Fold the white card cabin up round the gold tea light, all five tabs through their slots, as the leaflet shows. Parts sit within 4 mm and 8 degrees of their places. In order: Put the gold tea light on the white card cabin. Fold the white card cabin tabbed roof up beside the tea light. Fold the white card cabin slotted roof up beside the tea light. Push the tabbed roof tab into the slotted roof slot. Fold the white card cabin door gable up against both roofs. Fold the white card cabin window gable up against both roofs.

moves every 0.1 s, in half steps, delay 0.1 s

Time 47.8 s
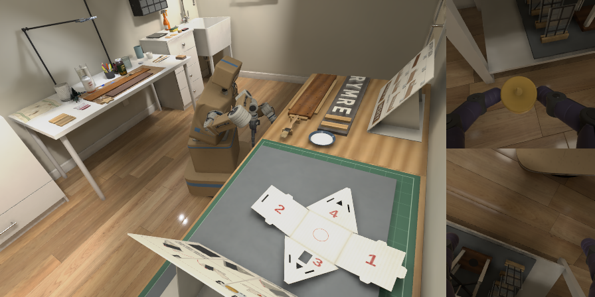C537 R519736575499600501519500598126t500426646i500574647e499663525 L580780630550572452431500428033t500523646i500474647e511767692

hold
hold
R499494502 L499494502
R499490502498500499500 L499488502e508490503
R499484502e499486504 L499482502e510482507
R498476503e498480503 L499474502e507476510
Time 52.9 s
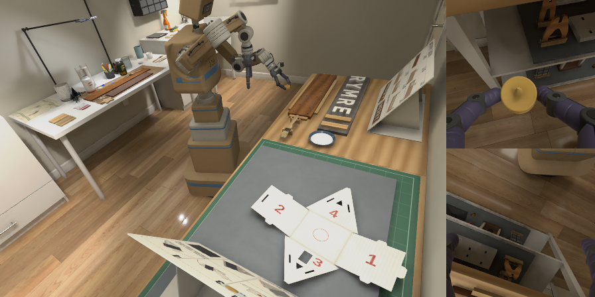C537 R519638575500600500518500598126t500426646i500574647e485562534 L580681630550572452431500428033t500523646i500474647e510657703

R496490502 Le502490497
R498494503500500500500 L499494502500500500500
hold
hold
L497494500
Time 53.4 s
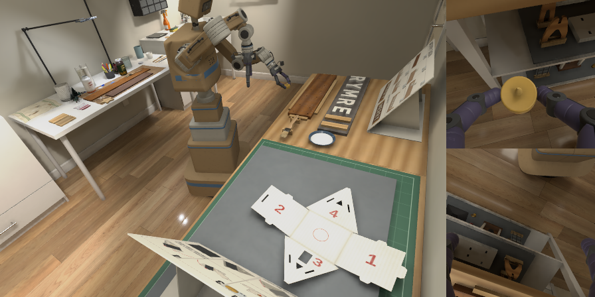C537 R519637575500600500518500598126t500426646i500574647e486561534 L580680631550572452431500428033t500523646i500474647e510657703

R497492500 L497490500
R497480500e502486501 L499480502e503480500
R496468502e500470503 L499466502e503464502
R498456503e499460504 L497454500e502454501
R498446503e498454506 L497446500e503452495
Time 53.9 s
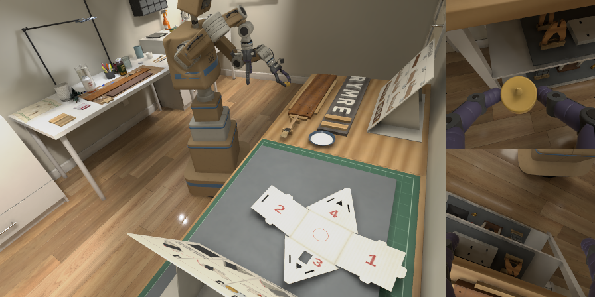C537 R519631575500600500518500598126t500426646i500574647e485555534 L580674630550572452431500428033t500523646i500474647e510651703

R499446502e499456504 L499448502e503452495
R499450502e499456504 L499450502e502452497
R499454502e500458503 L498452503e501454498
R496456502e500460503 L498454503e502454501
R496458502e500460503 L499456502e503454502
